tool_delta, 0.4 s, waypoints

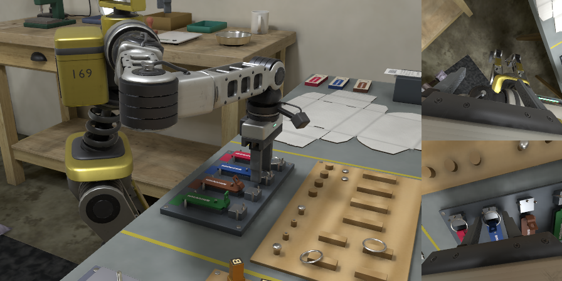R 104 428 851, 0 100 -1, -46 0 -89, 46. L -139 155 1388, 0 100 0, 26 0 -96, 110. Base. Camera 457, 0 39 92, 100 0 0

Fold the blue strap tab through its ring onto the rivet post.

R503501478500499501467 L500500500 B500500500
